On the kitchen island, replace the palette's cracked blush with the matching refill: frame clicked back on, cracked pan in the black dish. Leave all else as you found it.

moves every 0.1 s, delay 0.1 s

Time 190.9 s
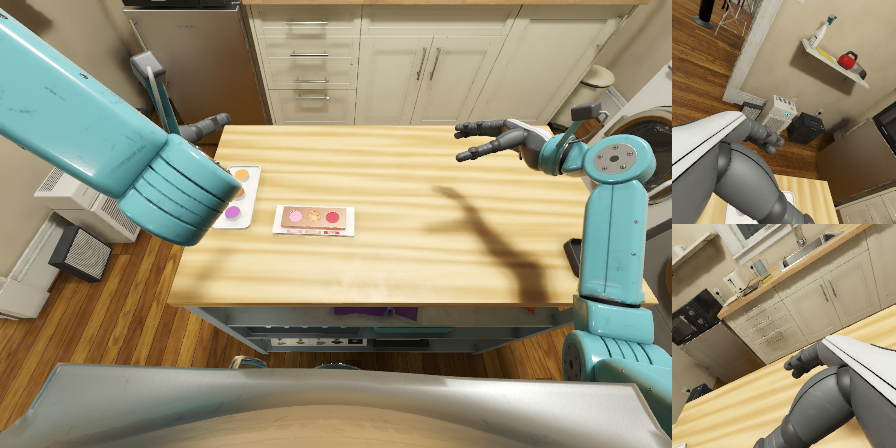C558 R559591352409536521531525592096t515488623i521606624m504606625e587601255 L445567331508535593594466505096t515512623i521394624m504394625e416497297

hold
Lm500502500
Li498500500m500519499
Li496500500m500544485
Li495500500m501556462
Lm502542456
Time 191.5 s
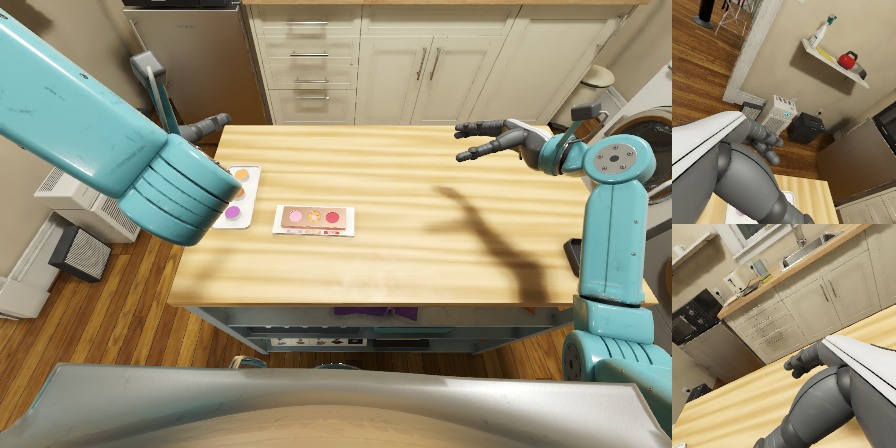C558 R559591352409536520531525592096t515488623i521606624m504606625e587601255 L445567331508535593594466505081t515512623i518394624m504438610e416497297

Li498500500m502519468
hold
Lm500502493
Lm500500495
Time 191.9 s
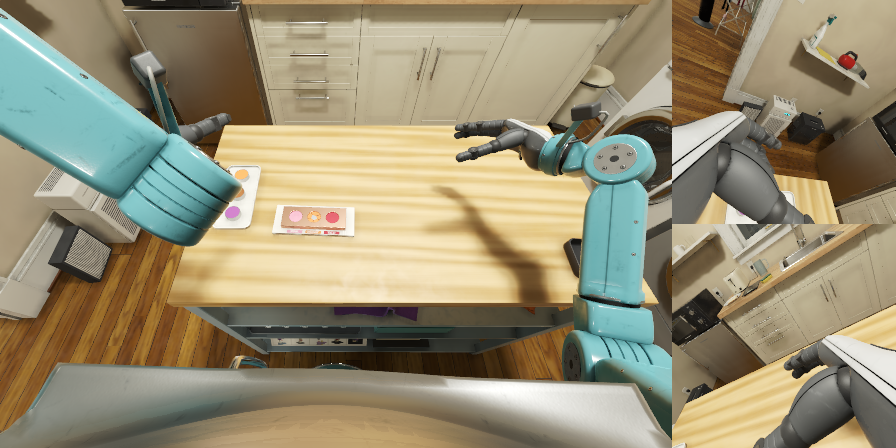C558 R559591352409536520531525592096t515488623i521606624m504606625e587601255 L445567331508535593594466505071t515512623i516395624m506457578e416497297

Rm500498500
Ri498500500m500481499
Ri496500500m500456485
Ri495500500m501444462
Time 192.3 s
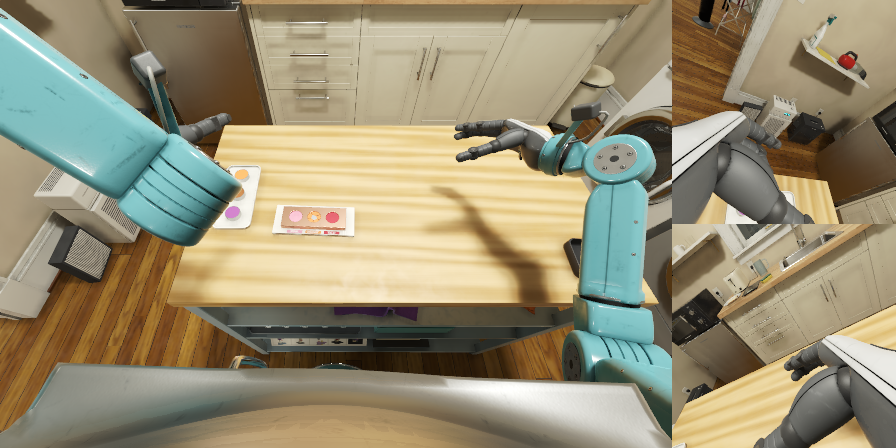C558 R559591352409536520531525592096t515488623i520606624m504595625e587601255 L445567331508535593594466505072t515512623i516395624m506456574e416497297

Rm502458456
Ri498500500m502481468
hold
Rm501498493
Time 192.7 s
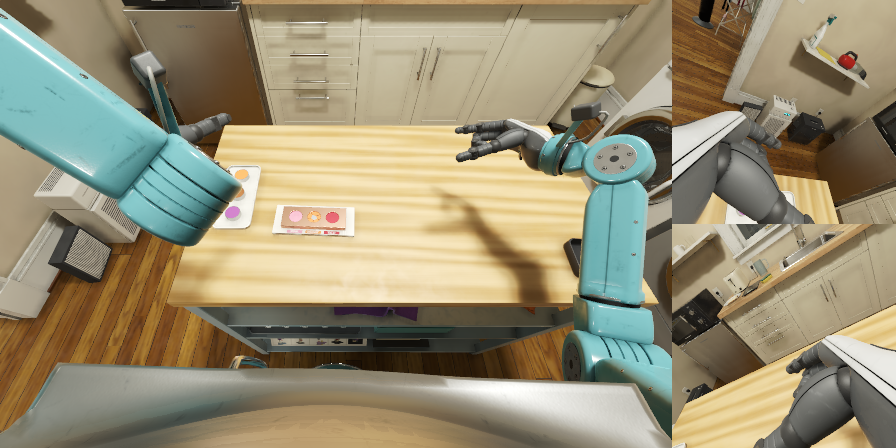C558 R559591352409536520531525592071t515488623i516604624m506544580e587601255 L445567331508535593594466505072t515512623i516395624m506456574e416497297

Rm500500495
L501500500
L503502500500500497500
L508505499501500493500
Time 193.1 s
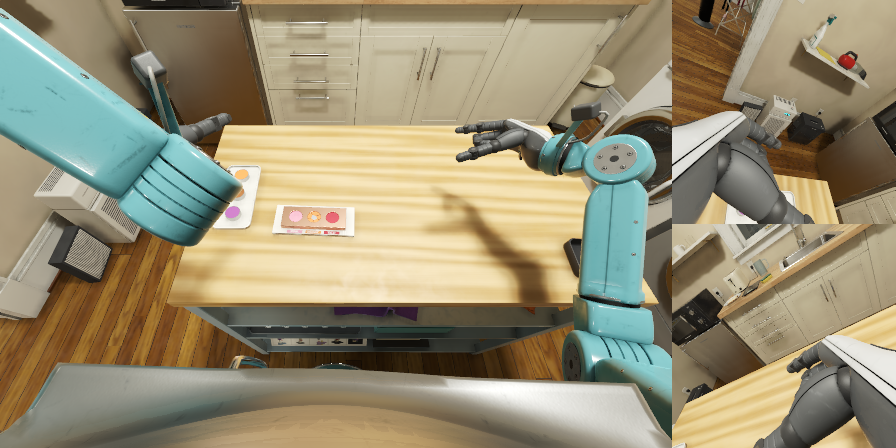C558 R559591352409536520531525592072t515488623i516605624m506544574e587601255 L446567331508535593593464505072t515512623i516395624m506456574e416498297

L513508499501499489500
L519511498501498485500e501516509
L525513497501497480500e500521511
L529515496501496476500e500525512
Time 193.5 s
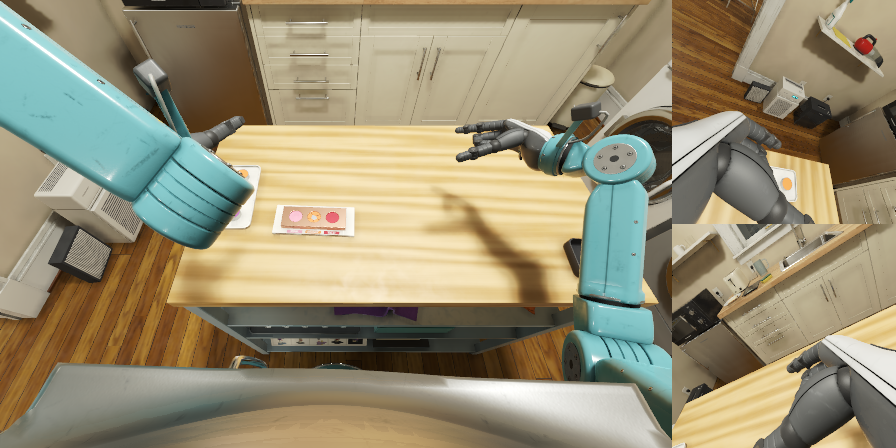C558 R559591352409536520531525592072t515488623i516605624m506544574e587601255 L452570330512532594586449507072t515512623i516395624m506456574e417501299

L532517494501495472500e501527512
L535517492500492468500e498532513
L538517491498489464500e499537512
L539516489496485460500e499540510
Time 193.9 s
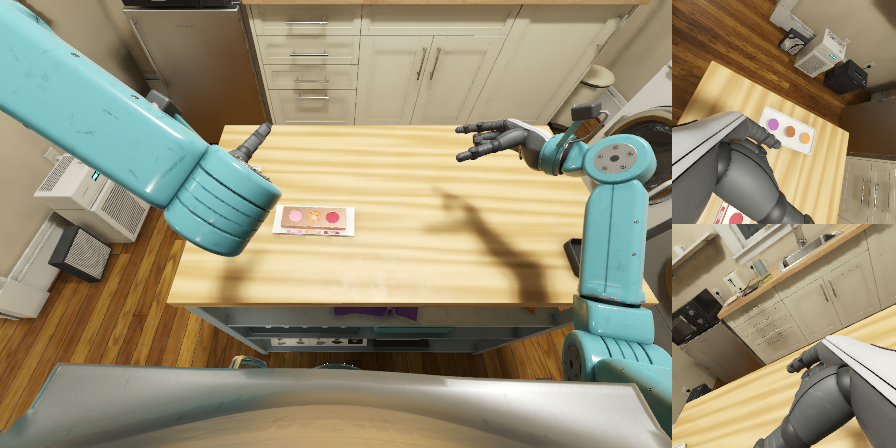C558 R559591352409536521531525592072t515488623i516605624m506544574e587601255 L468578326514526596550415516072t515512623i516395624m506456574e417517306

L539515488494482458500e497544508
L538513488491478456500e496547505
L536510488489474455500e496550502
L534508490486471454500e495551498
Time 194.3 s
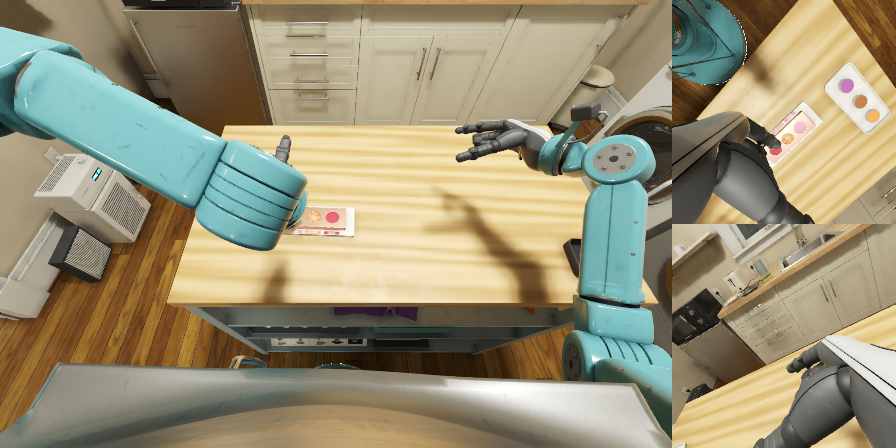C558 R559591352409536520531525592072t515488623i516605624m506544574e587601255 L483583321501533594484407533072t515512623i516395624m506456574e417536308

L531506492483468455500e495553494
L527504496480464455500e495554489
L522503499478461456500e495553485
L516503503477460458500e494552480
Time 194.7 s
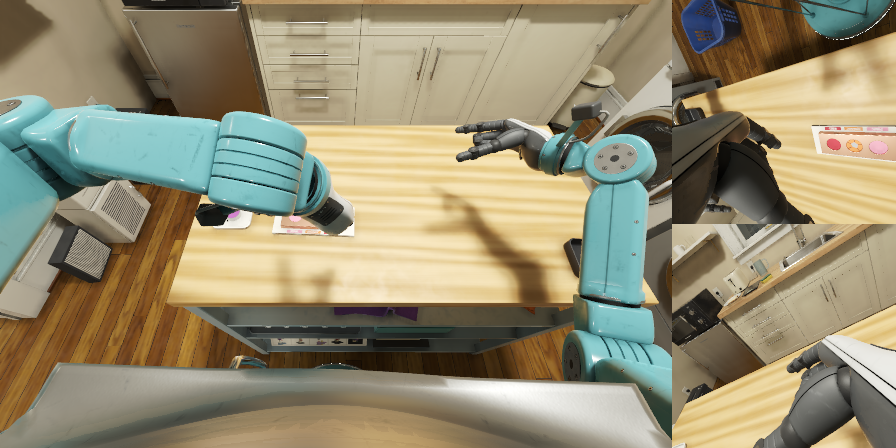C558 R559591352409536520531525592072t515488623i516605624m506544574e587601255 L494587318486563576418449527072t515512623i516395624m506456574e415558304

L511504508476459461500e494550477
L504504512474458463500e494546473
L498506515474458465500e493543470
L492509517475459468500e492540468
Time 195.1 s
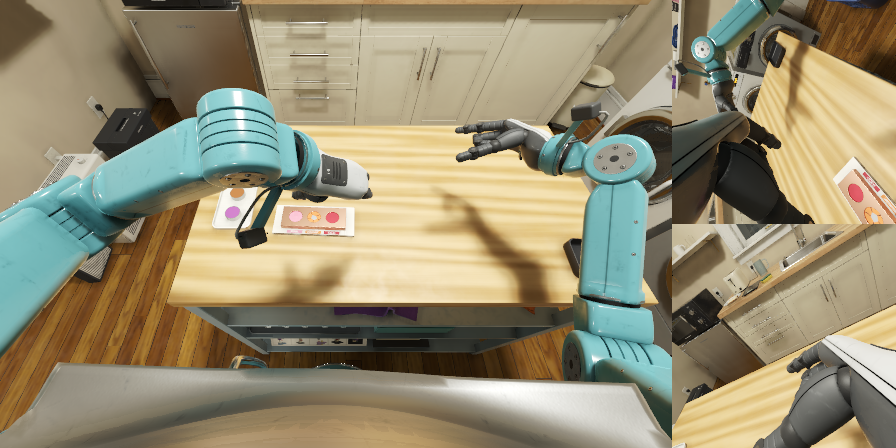C558 R559591352409536520531525592072t515488623i516605624m506544574e587601255 L497590321493592538403502478072t515512623i516395624m506456574e413577294

L486511519476460471500e493536467
L481513520477461473500e493531467
L477515519478463476500e493527467
L475517517480465479500e494523468
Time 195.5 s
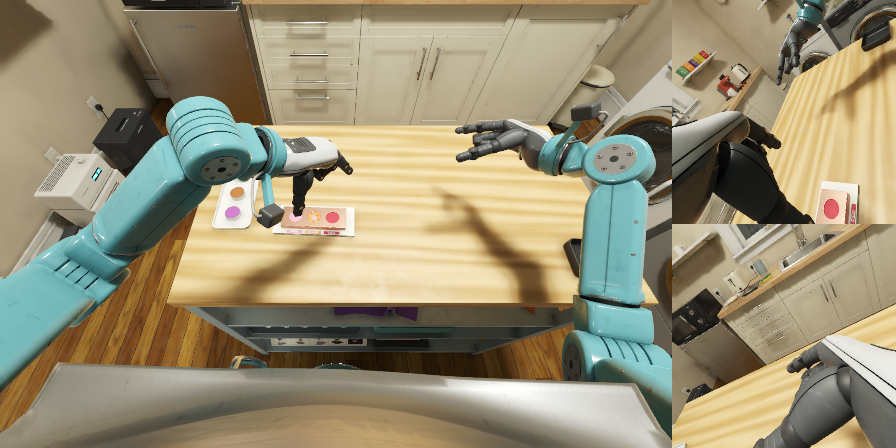C558 R559591352409536520531525592072t515488623i516605624m506544574e587601255 L491595328519598507435517426072t515512623i516395624m506456574e410590280

L473518515483468482500e495519470
L473518513485472484500
L474517511487476487500
L477515509490479490500
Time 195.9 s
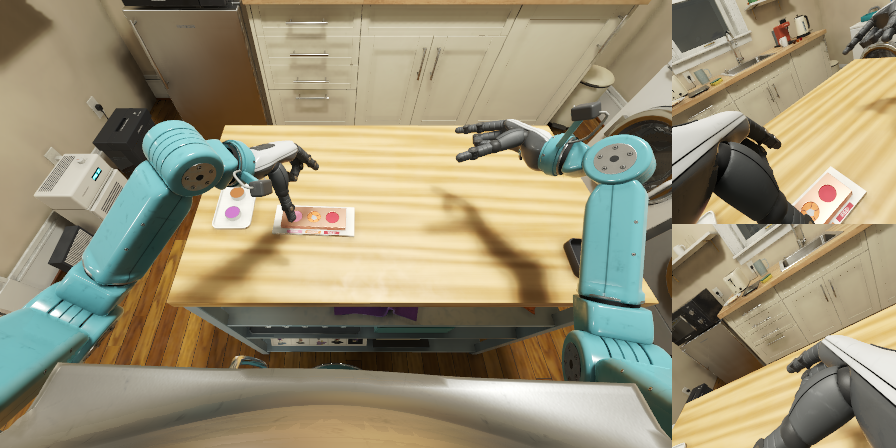C558 R559591352409536520531525592072t515488623i516605624m506544574e587601255 L480602333541591496475508403072t515512623i516395624m506456574e408597269

L481512506492483492500
L486509503495488494500
L491506502497493497500
hold
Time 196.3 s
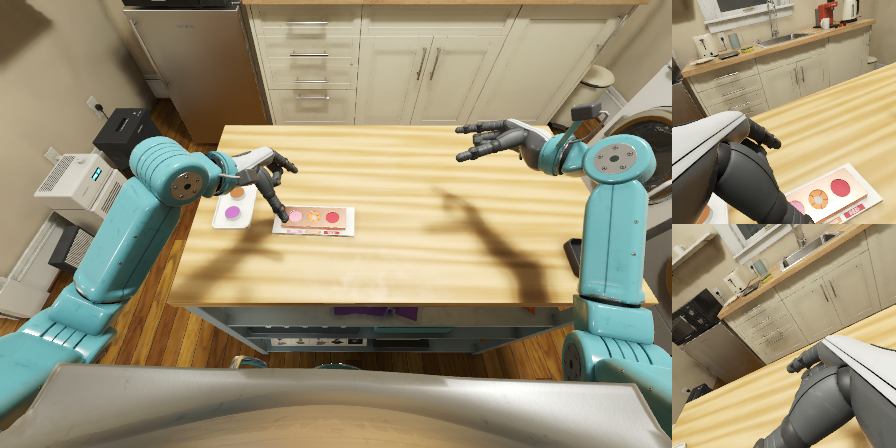C558 R559591352409536520531525592072t515488623i516605624m506544574e587601255 L474606335550587497494500400072t515512623i516395624m506456574e407600263

hold
L500500500500500500500
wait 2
R494503498501499498500t500504501i499497501 L501501500t500496501i499503501
R486506495501497495500t500509501i499491501 L502503500t500491501i499509501
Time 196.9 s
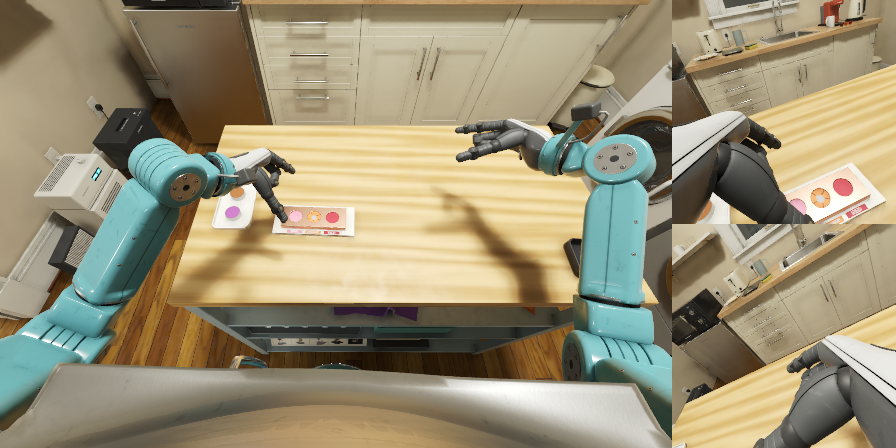C558 R559591352409536520531525592072t515488623i516605624m506544574e587601254 L474606335550586497495500400072t515512623i516395624m506456574e407600263

R476511490502495491500t500511501i500489501 L503504500t500489501i500511501
R469514488503494487500t500512500i500488500 L503505500t500487500i500512500
R463518486503492485500t500511495i500490494 L504507499t500488500i500512500
R460519484503491484500t500506498i500494496 L505508499t500498500i500503500
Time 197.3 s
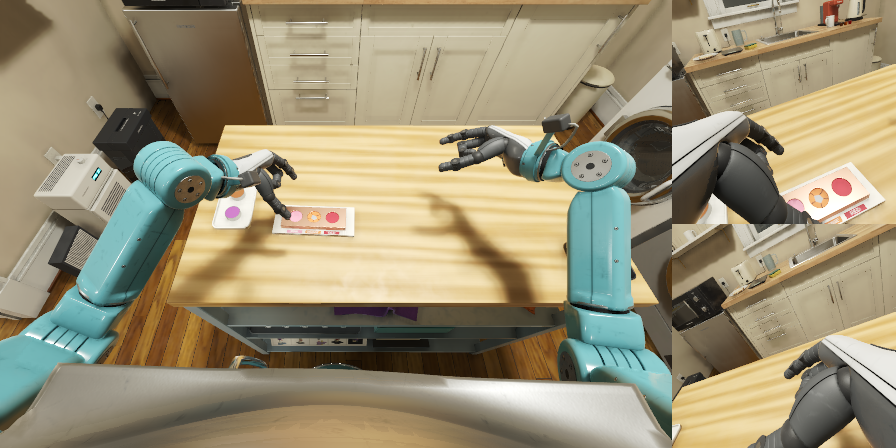C558 R548596348414549515527518595051t515501624i515592625m506544574e584603252 L475608335550586497495500400051t515498624i515408625m506456574e408600262

R459519483503491483500t500504495i500497496 L505509500t500488500i501513500m500500498
R458519483504491483500t500505501i500496501m500500499 L505509500t500496500i500503500m500501500
R458520483504491484500t500499500i500499498m500499500 L505509500t500492500i500508500m500500499
R459520484503491484500t500502498i500499500m500499500 L505508500t499500500i500498500m500500501
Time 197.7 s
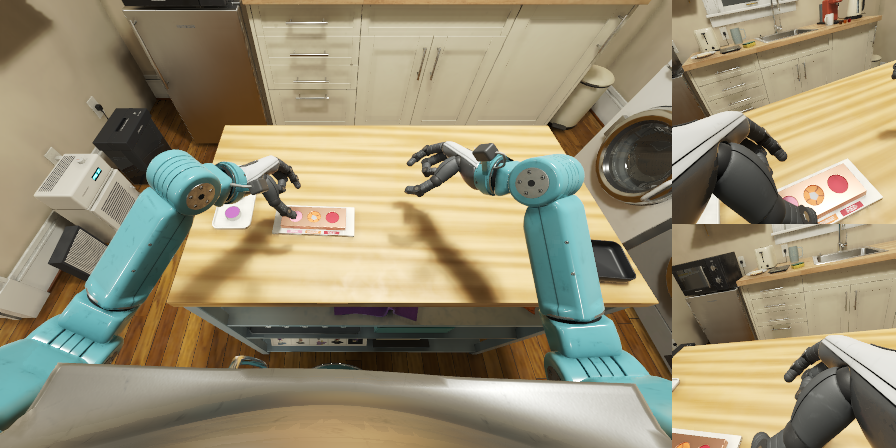C558 R531605341427568508517508598041t515508621i515585621m506544574e580605250 L477612335550587497494500400037t515490624i515418625m506457574e409602261

R461518485503492485500t499499497i500502498m500500501 L504506500t499500500i500499500
R465516486503493487500 L503505500t500501500
R474512489502495490500t500499499m500501500 L502504500
R483508493501496493500 L502503500
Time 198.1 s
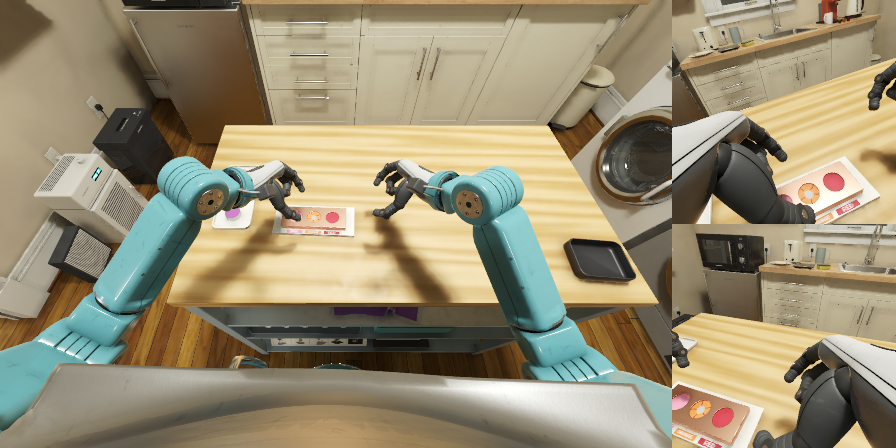C558 R516613334442581504508501600042t515508619i515586619m506543575e574607251 L479614335550587497494500400037t515489624i515417625m506456574e410602260

R491504497
hold
R500500500500500500500
hold
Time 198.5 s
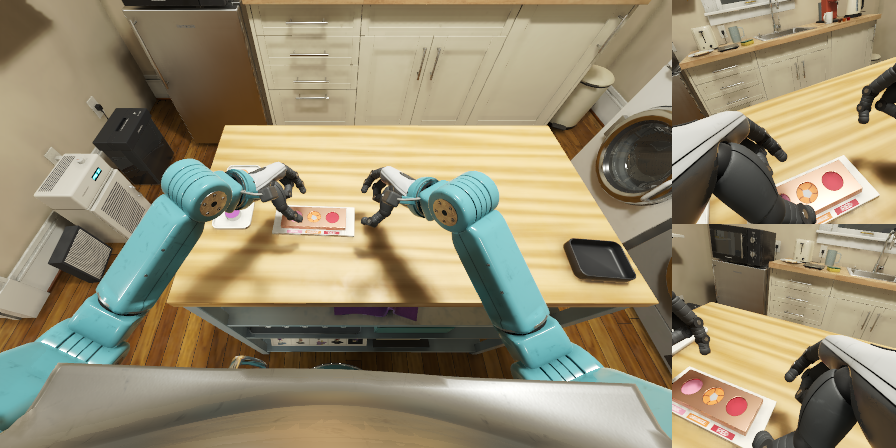C558 R513615333446584503505500600042t516507619i515586619m506544574e573607251 L479615335550587497494500400037t515489624i515417625m506456574e410602260

hold
R494505502 L502507502
R487511504 L505516505
R478518507e491500506 L509525508
R471522510e496497512 L511528510
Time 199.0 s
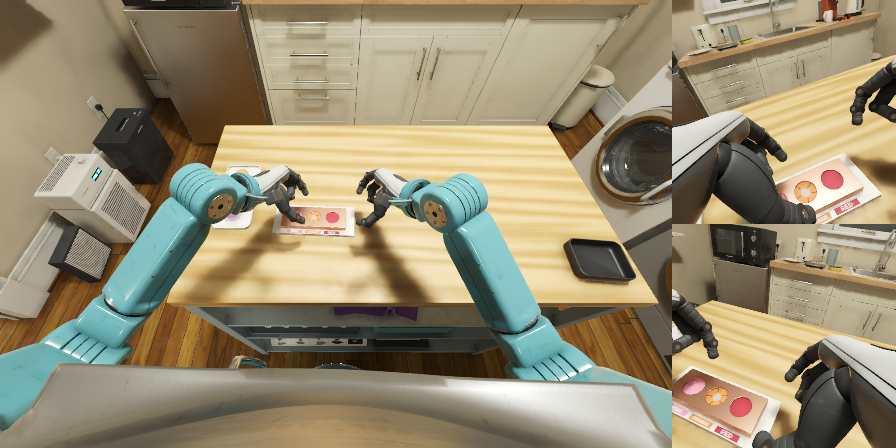C558 R510618335446584503505500600043t516507619i515586619m506544574e571607252 L481619337550586497494500400037t515489624i515417625m506456574e411603260

R472524510e500494516 L509526509
R477522508e501494515 L506520506
R485519505501501500500e500497508 L503516502
R492516503 L501514501
